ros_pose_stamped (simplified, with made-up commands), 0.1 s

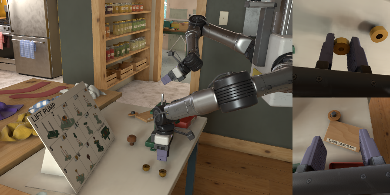R 494 -213 212, 75 -25 -62, -32 -95 0, 57. L 504 264 39, 0 0 -100, 23 97 0, 25. Base. Camera 534 1226 617, 4 -94 -33, -100 -5 3
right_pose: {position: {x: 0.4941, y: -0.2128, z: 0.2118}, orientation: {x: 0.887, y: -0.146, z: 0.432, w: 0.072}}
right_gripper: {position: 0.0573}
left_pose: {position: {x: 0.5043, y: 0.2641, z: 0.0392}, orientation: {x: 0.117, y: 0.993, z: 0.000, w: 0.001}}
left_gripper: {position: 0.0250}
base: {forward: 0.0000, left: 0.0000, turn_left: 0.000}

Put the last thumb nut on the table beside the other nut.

right_pose: {position: {x: 0.4942, y: -0.2131, z: 0.2124}, orientation: {x: 0.887, y: -0.146, z: 0.432, w: 0.072}}
left_pose: {position: {x: 0.5065, y: 0.2659, z: 0.0144}, orientation: {x: 0.132, y: 0.991, z: 0.000, w: 0.003}}
left_gripper: {position: 0.0000}
base: {forward: 0.0002, left: 0.0000, turn_left: 0.000}
